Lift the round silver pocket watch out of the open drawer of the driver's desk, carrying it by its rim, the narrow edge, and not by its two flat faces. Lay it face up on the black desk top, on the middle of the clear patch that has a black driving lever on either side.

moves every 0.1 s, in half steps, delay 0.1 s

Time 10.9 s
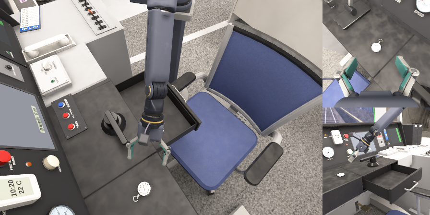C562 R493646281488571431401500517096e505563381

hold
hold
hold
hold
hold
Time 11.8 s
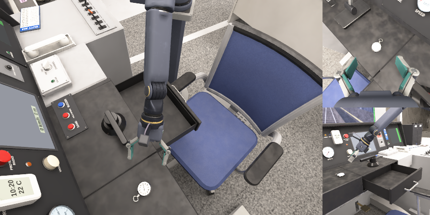C562 R493647280489572432401500516096e504563381

done
